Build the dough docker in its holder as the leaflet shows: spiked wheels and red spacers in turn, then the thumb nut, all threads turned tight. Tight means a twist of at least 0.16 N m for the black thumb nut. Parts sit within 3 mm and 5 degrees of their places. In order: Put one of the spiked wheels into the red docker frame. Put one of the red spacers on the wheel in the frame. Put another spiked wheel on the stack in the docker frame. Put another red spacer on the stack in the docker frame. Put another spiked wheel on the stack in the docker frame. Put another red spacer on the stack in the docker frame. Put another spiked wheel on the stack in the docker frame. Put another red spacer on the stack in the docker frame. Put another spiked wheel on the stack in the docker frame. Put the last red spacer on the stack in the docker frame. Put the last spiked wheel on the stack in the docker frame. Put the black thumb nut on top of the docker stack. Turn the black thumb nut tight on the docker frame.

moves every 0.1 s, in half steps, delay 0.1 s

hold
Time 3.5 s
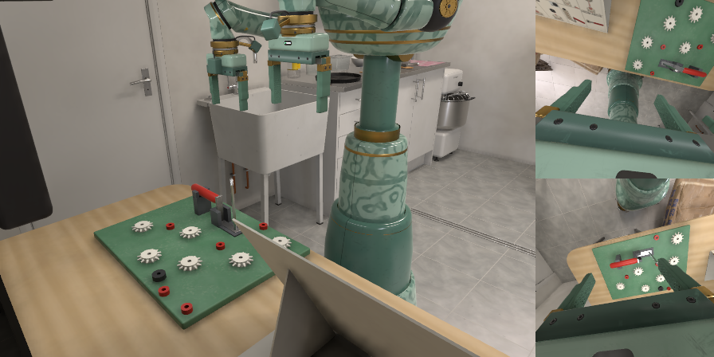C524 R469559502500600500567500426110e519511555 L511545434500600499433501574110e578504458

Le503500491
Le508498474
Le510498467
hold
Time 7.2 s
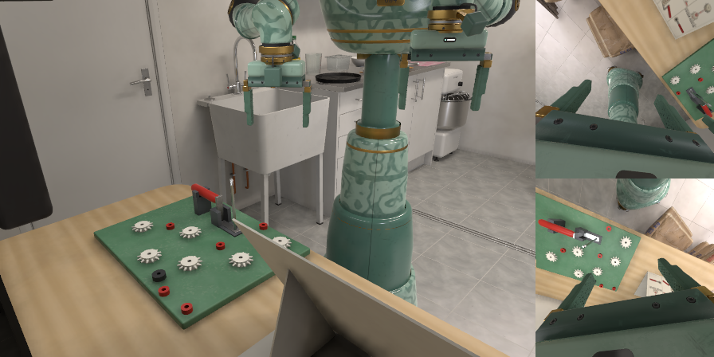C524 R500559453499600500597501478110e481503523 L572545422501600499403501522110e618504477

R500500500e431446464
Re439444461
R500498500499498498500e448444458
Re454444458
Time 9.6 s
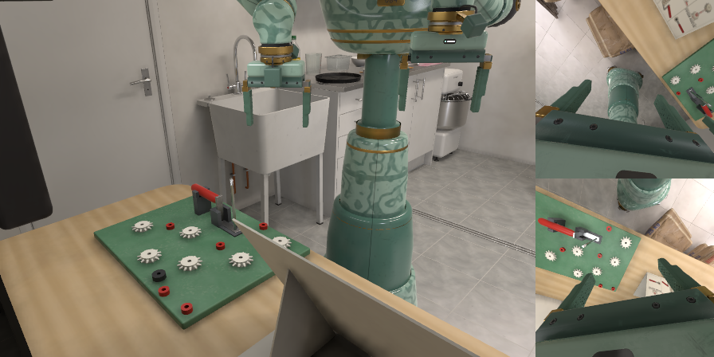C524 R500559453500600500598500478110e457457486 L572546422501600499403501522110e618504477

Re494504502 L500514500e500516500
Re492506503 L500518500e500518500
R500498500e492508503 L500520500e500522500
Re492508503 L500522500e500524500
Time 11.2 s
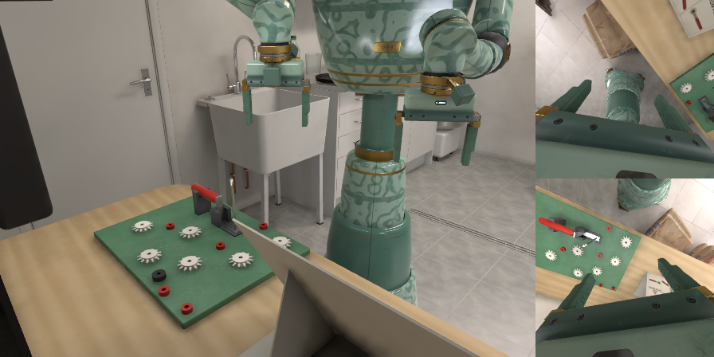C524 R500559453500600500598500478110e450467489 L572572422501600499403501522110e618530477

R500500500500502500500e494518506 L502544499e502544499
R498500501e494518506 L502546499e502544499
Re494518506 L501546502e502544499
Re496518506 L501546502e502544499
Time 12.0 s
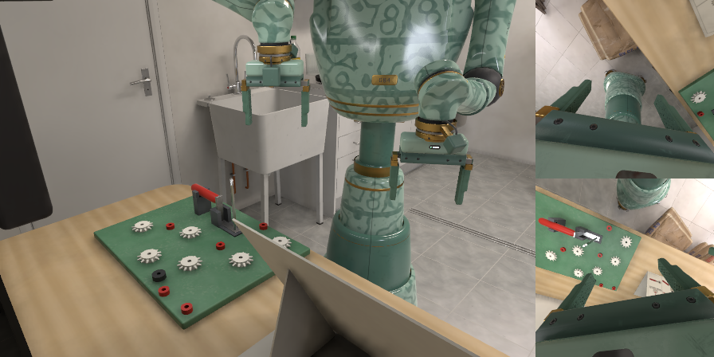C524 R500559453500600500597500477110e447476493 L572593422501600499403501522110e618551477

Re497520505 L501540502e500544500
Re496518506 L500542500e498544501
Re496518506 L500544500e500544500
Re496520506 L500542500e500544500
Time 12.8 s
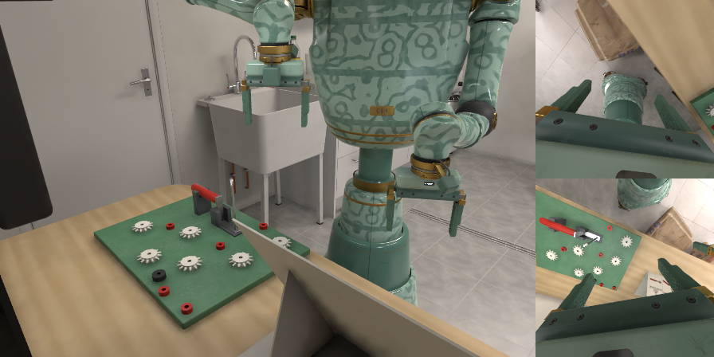C524 R500559453500600500597500478110e446483495 L572610422501600499403501522110e618568477

R500500500e497520505 L500538500e498544501
Re499522504 L500538500e498544501
Re499522504 L500536500e496544501
Re499522504 L501532502e494544502
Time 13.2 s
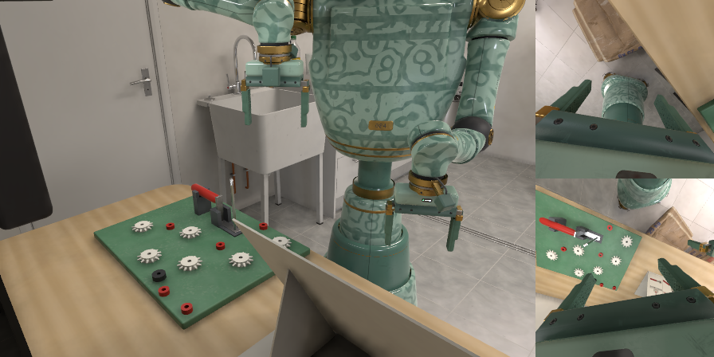C524 R500559453500600499597500478110e445488497 L572618422501600499403501522110e618577477

Re499520503 L501530502e496540501
Re501516502 L500528500e498534501
Re501514502 L500526500e497530499
R500502500e501514502 L500524500e500528500
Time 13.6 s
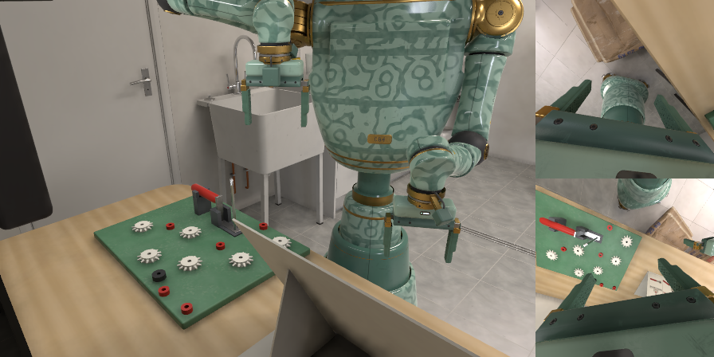C524 R500559453500600500597500478110e445492497 L572625422501600499403501522110e617586477

Re500512500 L501522502e500524500
Re500510500 L501520502e500520500
Re500508500 L501518502e500518500
L502514499e500516500
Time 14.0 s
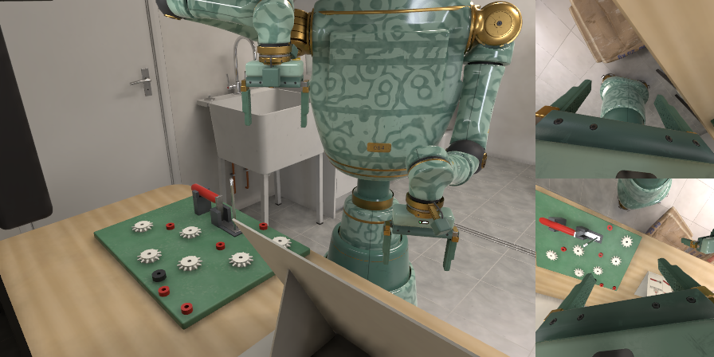C524 R500559453500600500597500478110e445494498 L572630422501600499403501522110e617591477

L502512499e500512500
L500508500e500510500
L501506502
hold
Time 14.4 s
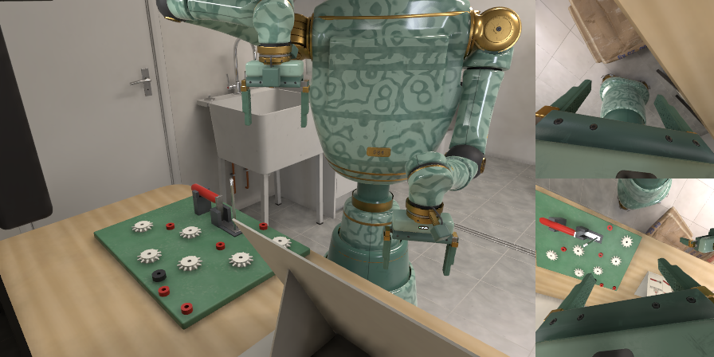C524 R500559453500600500598500478110e445496498 L572633422501600499403501522110e617594477

L500500500
hold
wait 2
R499506498503498501500
R499524492507492502500
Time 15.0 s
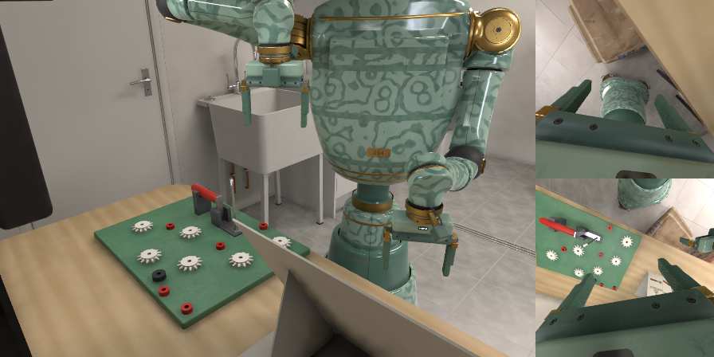C524 R500559453500600500597500478110e445496498 L572633422501600499403501522110e617594477

R502558480515482501500e516516454
R501598472524470503500e530526427
R499634473531458504500e546542404
R499662484535448505500e554562398
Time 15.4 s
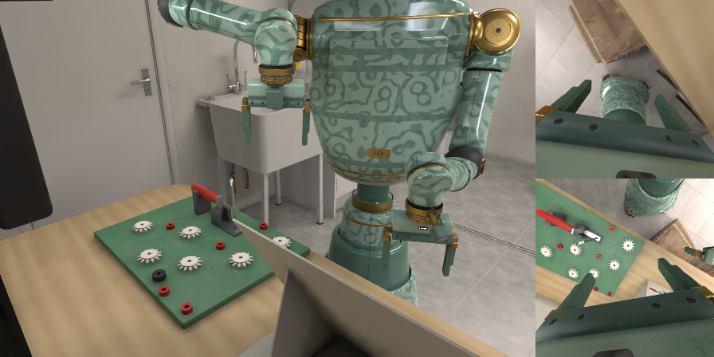C524 R500571449498599511600503491110e448499489 L572633422501600499403501522110e616595477

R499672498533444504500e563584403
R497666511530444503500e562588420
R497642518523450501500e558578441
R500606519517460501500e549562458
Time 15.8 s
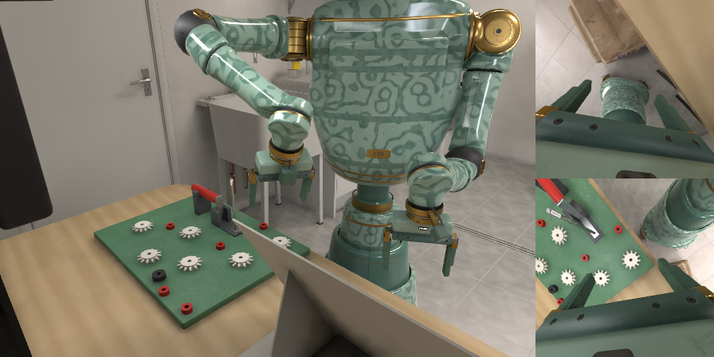C524 R499610448485593534594503535110e464519465 L572633421501600499403501522110e616595477

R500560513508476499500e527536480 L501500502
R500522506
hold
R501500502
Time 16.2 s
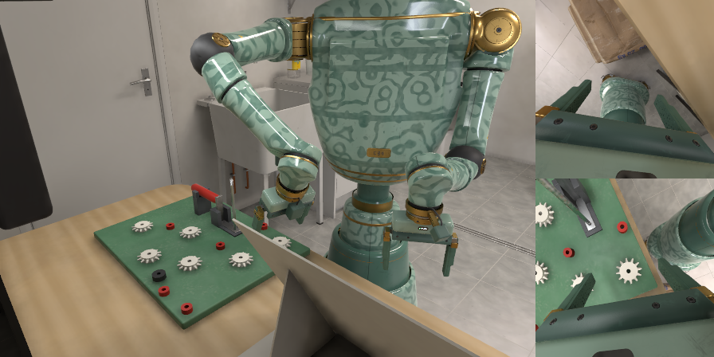C524 R499621450480591537588500548110e468524463 L572633422501600499403501522110e617594477

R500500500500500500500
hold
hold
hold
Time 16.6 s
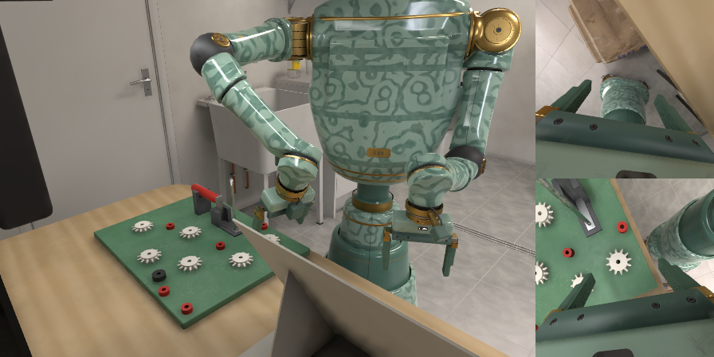C524 R499621451480591537588500548110e468524463 L572633422501600499403501522110e617594477

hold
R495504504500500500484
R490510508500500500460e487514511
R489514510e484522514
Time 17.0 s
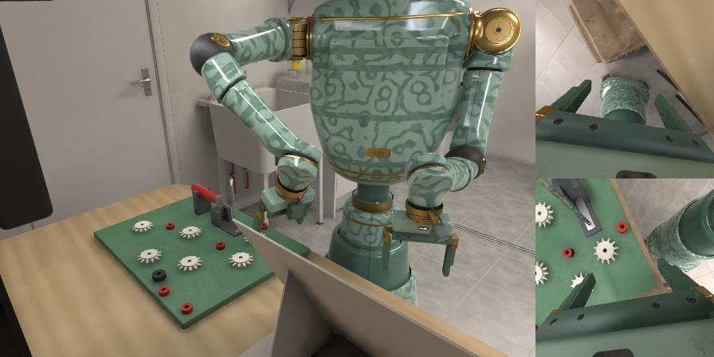C524 R499621451480591537588500548094e468524463 L572633422501600499403501522110e617594477

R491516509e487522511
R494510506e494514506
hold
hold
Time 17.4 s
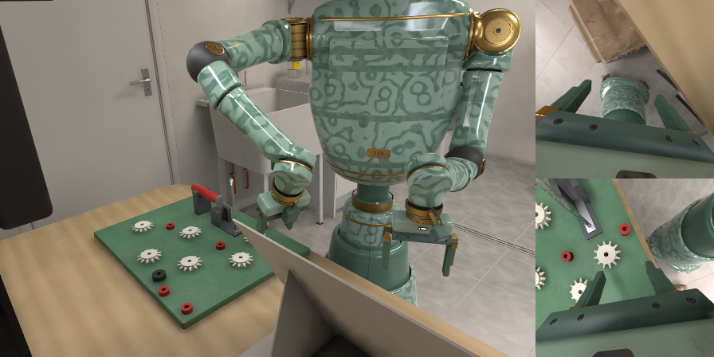C524 R496624452480591537588500548070e465528465 L572633422501600499403501522110e617594477

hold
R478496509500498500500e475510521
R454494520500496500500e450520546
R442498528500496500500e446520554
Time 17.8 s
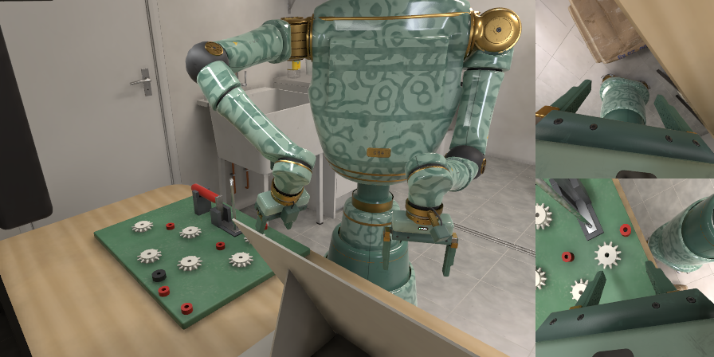C524 R495624453479591537587500549070e463529467 L572633422501600499403501522110e617594477

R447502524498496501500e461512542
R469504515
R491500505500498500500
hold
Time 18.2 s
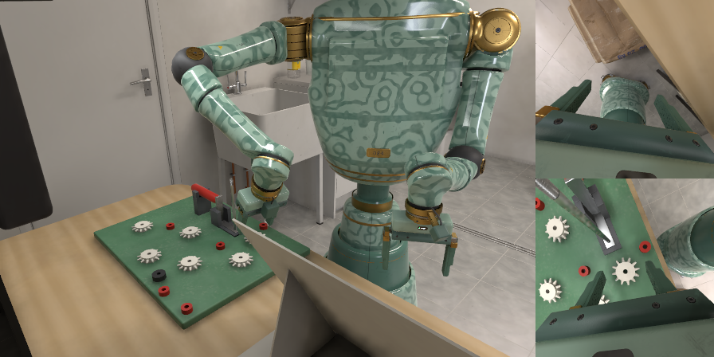C524 R484624458478591536586500551070e454531476 L572633422501600499403501522110e617594477

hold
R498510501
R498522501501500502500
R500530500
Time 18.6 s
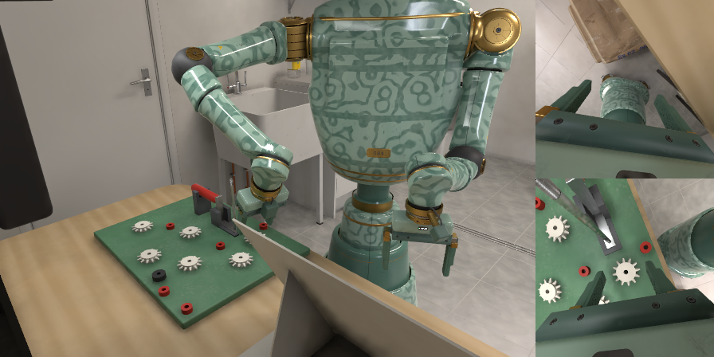C524 R484625458478591536586500551070e454532476 L572633422501600499403501522110e617594477

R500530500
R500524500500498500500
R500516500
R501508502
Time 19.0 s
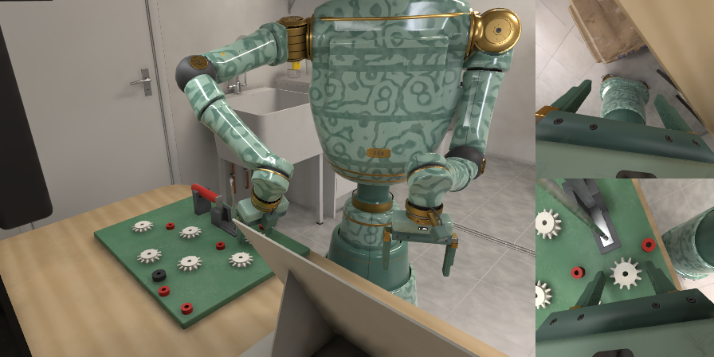C524 R484631458477590537585500552070e456536475 L572633422501600499403501522110e617595477

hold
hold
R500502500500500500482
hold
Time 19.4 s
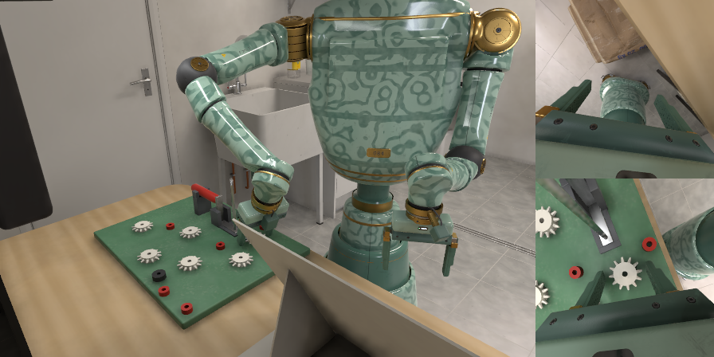C524 R484632458478590537585500552061e456536475 L572633422501600499403501522110e617594477

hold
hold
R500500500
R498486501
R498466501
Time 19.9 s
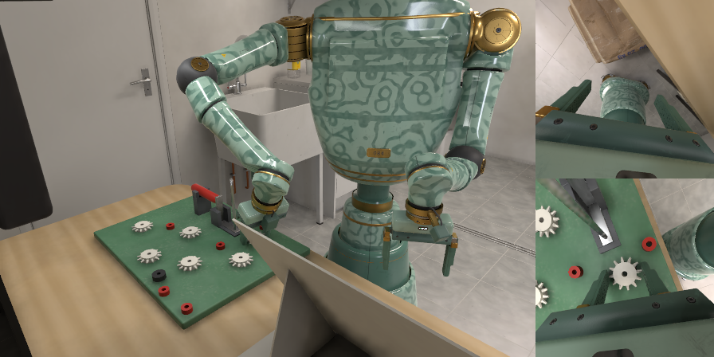C524 R484632458477590537585500552055e456536475 L572633422501600499403501522110e617595477

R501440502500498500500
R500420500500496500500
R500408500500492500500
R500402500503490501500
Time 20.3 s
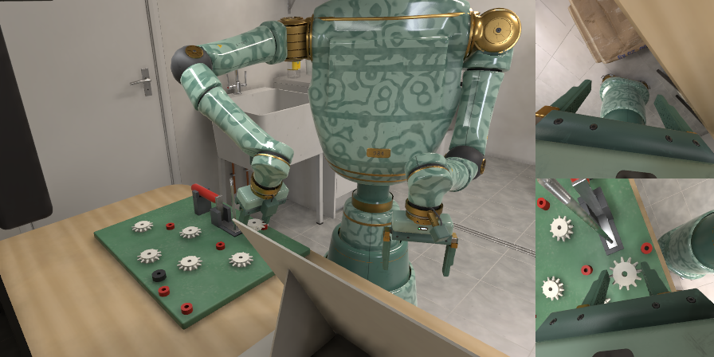C524 R484621458477591535584500554055e453529477 L572633422501600499403501522110e617595477

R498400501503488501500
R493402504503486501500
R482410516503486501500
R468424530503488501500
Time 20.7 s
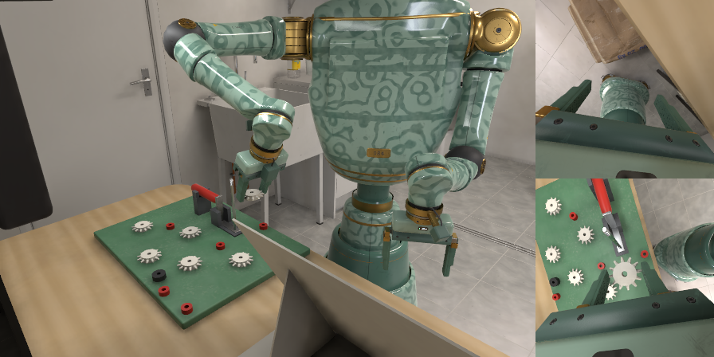C524 R484600458474591533579501561055e450515480 L572633422501600499403501522110e617594477

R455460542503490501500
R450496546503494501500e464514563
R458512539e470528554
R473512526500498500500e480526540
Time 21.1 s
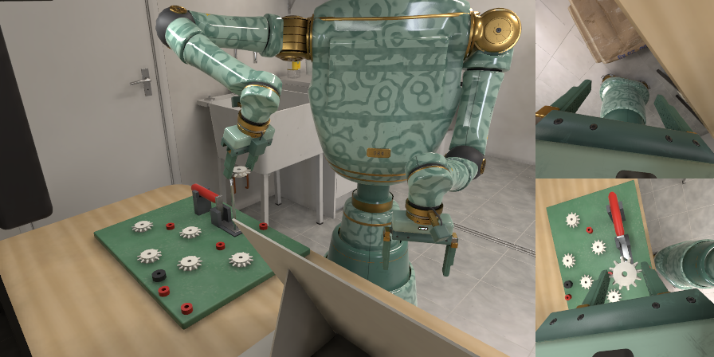C524 R474591467472590532575500567055e442513495 L572633422501600499403501522110e617595477

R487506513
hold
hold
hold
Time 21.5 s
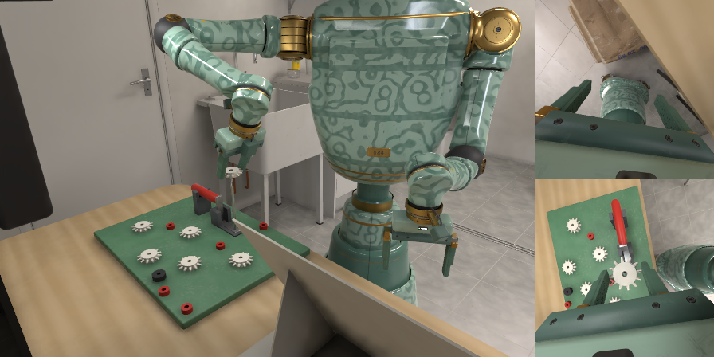C524 R472593469471590531574500567055e440515498 L572633422501600499403501522110e617594477

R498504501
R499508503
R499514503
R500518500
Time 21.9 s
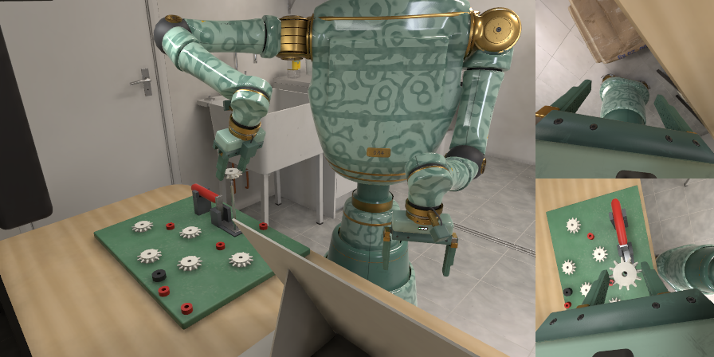C524 R471594469471590532574500567055e440516498 L572633422501600499403501522110e617594477

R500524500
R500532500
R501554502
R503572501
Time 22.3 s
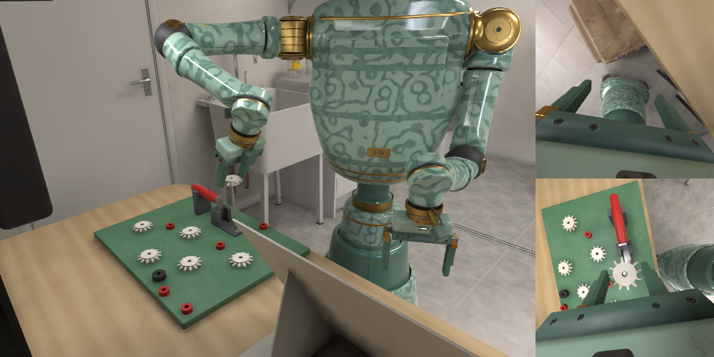C524 R471599469471590532574500567055e441518497 L572633422501600499403501522110e617594477

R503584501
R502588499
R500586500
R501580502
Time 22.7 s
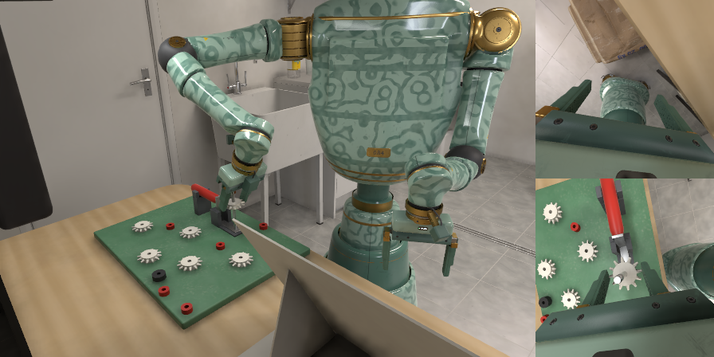C524 R471616469471590532574500567055e443528492 L572633422501600499403501522110e617594477

R503562501
R502540499497500499510
R502518499499500498509
hold
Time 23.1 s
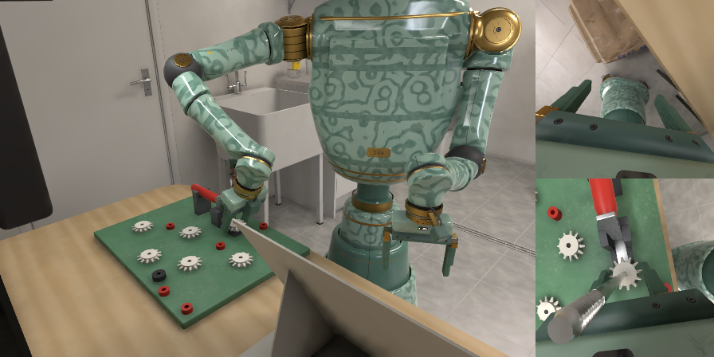C524 R471630469471590532574500567065e446536490 L572633422501600499403501522110e617594477

hold
hold
hold
R508482497500496500500
R518466492500492500491
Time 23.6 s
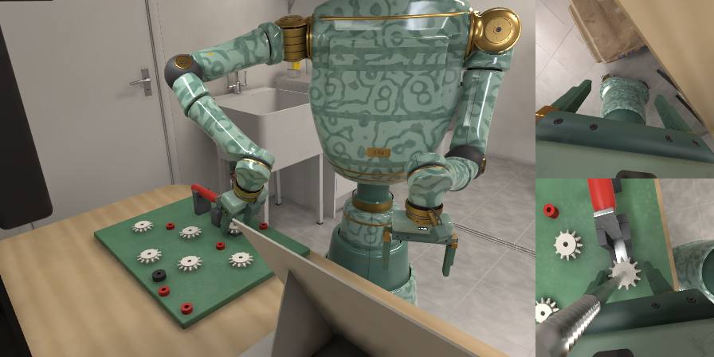C524 R471631469471590532574500567064e446536490 L572633422501600499403501522110e617594477

R534464495498482501500
R549470501498470501484
R556486511500464500500
R558500516500466500500
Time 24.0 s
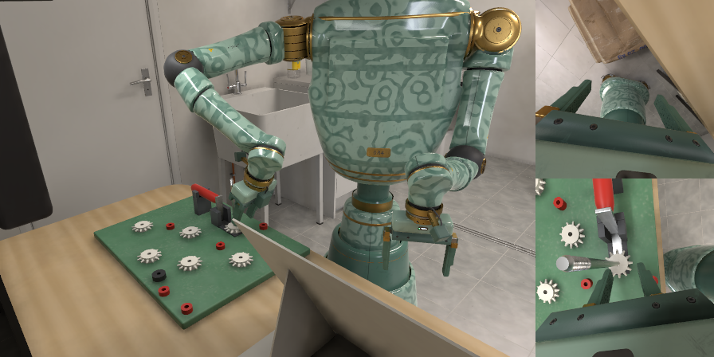C524 R478624468467591527564501577041e447533486 L572633422501600499403501522110e617594477

R552508516500474500500
R540508514500486500500
R524504509501494497500
hold
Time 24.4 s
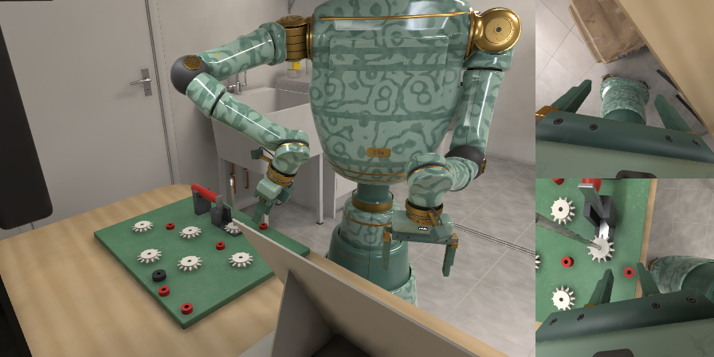C524 R489625471462590520549501587041e452536480 L572633422501600499403501522110e617594477

R501500502500500500500
hold
hold
R497516499
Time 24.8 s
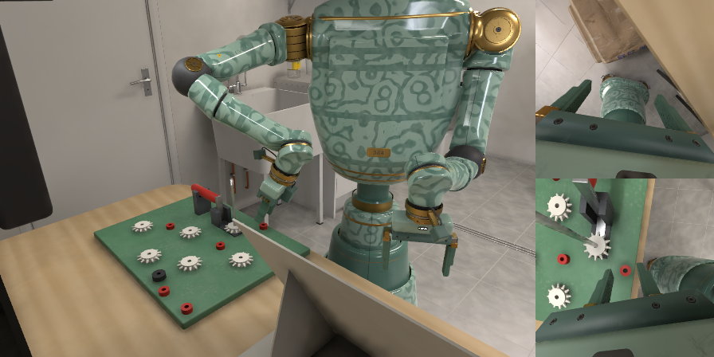C524 R490625472463591520548500588041e453537479 L572633422501600499403501522110e617594477

R496532499
R496536501
R498528501
R501514502
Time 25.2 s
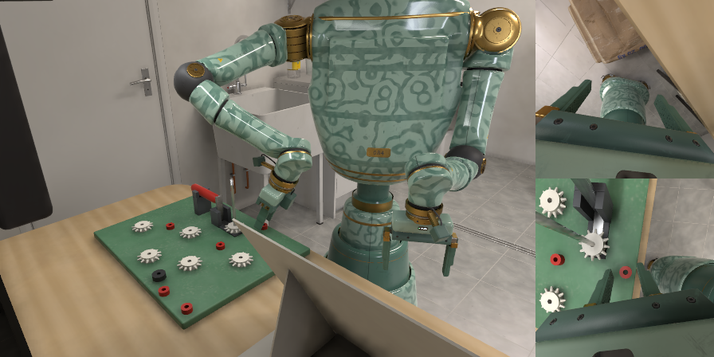C524 R489631472463590520548500588041e454541480 L572633422501600499403501522110e617594477

hold
hold
R503502501501500497476
hold
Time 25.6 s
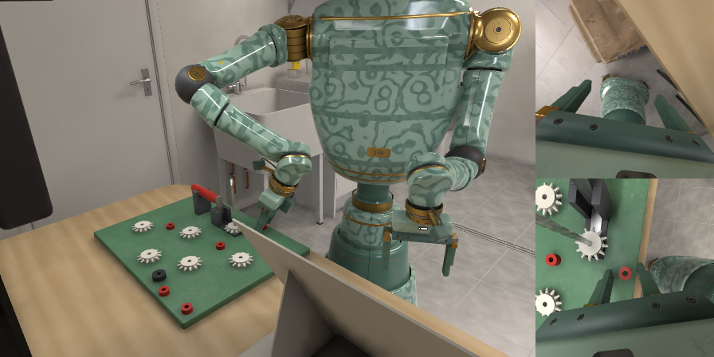C524 R489632472462590520548501588041e454541480 L572633422501600499403501522110e617594477

hold
R500502500500500500500
R500498500
R500484500500500500496
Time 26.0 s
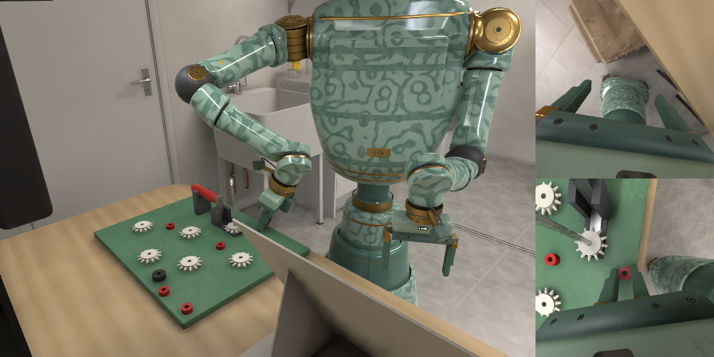C524 R489632472463591520548500588021e454541480 L572633422501600499403501522110e617594477

R498462501
R494436500500508500500
R487416500501514502500
R483404499501522502500
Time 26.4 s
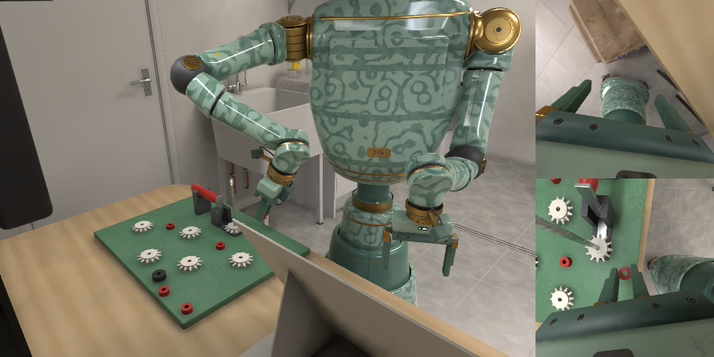C524 R488622471464591521551500586021e452536481 L572633422501600499403501522110e617594477

R480400498501526502500
R474400498503530501500
R467404496503528501500
R454426494501524502500
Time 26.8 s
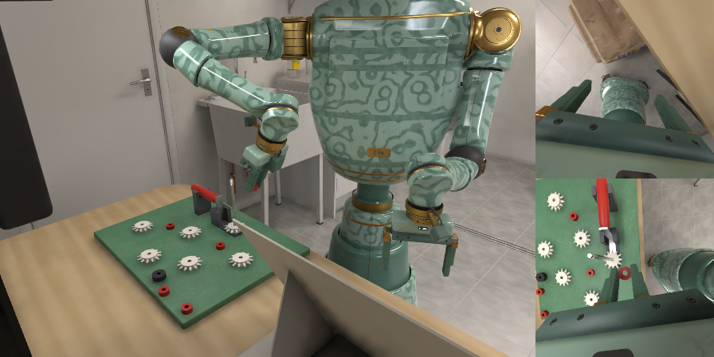C524 R484601471469591527566500575021e446521487 L572633422501600499403501522110e617594477

R441452492501520502500
R445480493
R460498494
hold
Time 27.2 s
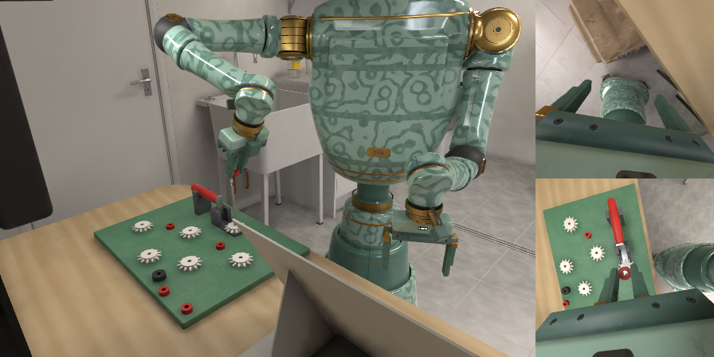C524 R473593470472591531574500567021e441514497 L572633422501600499403501522110e617594477

R496500499
hold
hold
R500502500
R500506500
